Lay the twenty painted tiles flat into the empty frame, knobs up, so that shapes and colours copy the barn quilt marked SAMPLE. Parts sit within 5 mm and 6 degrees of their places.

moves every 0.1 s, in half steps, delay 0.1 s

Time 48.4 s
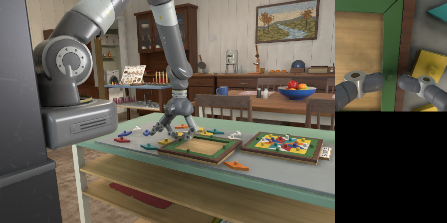C511 R509578506497600502418497557019t500478658i530623659m500520660r470624658e483426458

R498468502i500502498
R488464514500504500500
R476470528500508500500
R461484547500512502500i500503497
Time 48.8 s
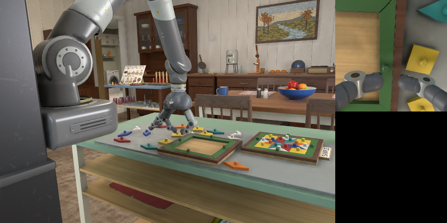C511 R507571509498600502420497560019t500478658i530622659m500520660r470625657e479423457

R449494563500518502500
R441500574500520500500
R436500579500520500500
R434500580500522502500
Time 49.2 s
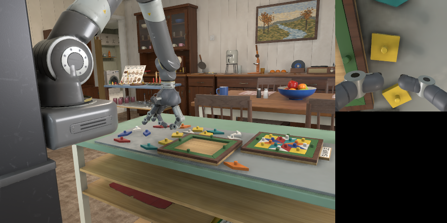C511 R494571525497600502430496571019t500478658i530622659m500520660r470625657e472425466

R434500580502522502500
R434500580502522500500
R436500579502522500500
R436500581502522502500
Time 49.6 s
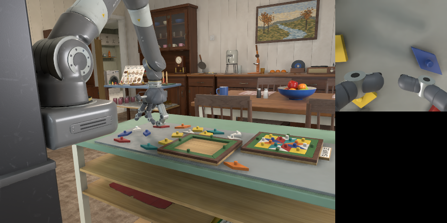C511 R480571543498600504443496582019t500478658i530622659m500520660r470625657e463429476

R436500579502522502500
R434504580502520500500
R434508580502520500500
R443518572502520500500
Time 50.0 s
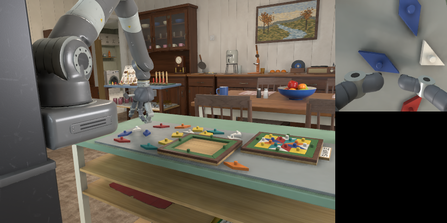C511 R465572561498600504458495591019t500478658i530622659m500520660r470625657e454436486

R453524560502516500500
R464524542502512502500
R476520528504508501500
R490512514
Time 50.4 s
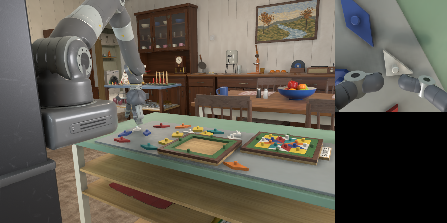C511 R457577571498600505468494594019t500478658i530622659m500520660r470625657e449443493

R497502505502500500500
hold
hold
hold
hold
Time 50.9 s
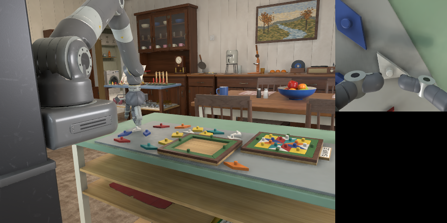C511 R457577572498600506468494594019t500478658i530622659m500520660r470625657e449444493

R502514500t500505500i500503498m500495500
R502524500
R500522500t500505500m500495500
R498510500t500504500m500495500
